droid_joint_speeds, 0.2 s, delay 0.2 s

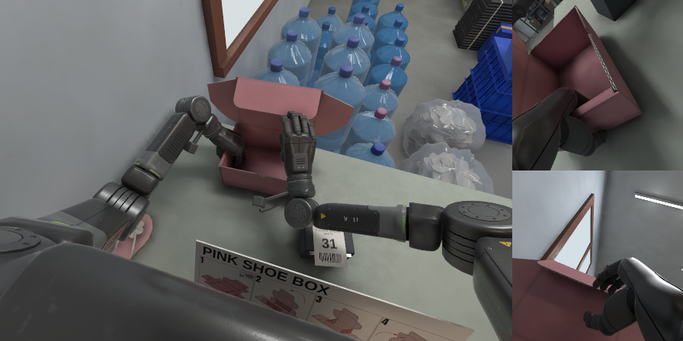R joints 58 13 -111 87 -66 -81 130, 499 82 204, 88 42 -22, 24 2 97, 42, tips 15 19 124, 21 74 125, 4 78 126, -12 78 120, -27 77 109. L joints 29 24 -16 73 57 -86 -73, 475 240 20, 1 12 -99, -16 98 12, 5, tips 16 -37 123, 21 -56 124, 4 -59 124, -12 -61 121, -29 -60 109. Torso joints 366. Base. Head 17 56. Camera 59 22 666, 53 16 -83, 29 -96 0

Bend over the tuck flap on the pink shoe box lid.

[-0.01, 0.02, 0.00, 0.04, -0.01, -0.01, -0.02, 0.58, 0.000, 0.000, 0.000, 0.000, 0.000, 0.000, 0.000, 0.000, 0.000, -0.003, -0.002, 0.005, 0.000, 0.000, 0.000, 0.00, 0.00, 0.00, 0.00, 0.00, 0.00, 0.00, 0.99, 0.000, 0.000, 0.000, 0.000, 0.000, 0.000, 0.000, 0.000, 0.000, 0.000, 0.000, 0.000, 0.000, 0.000, 0.000, 0.000, 0.000, 0.000, 0.00, 0.00, 0.00]
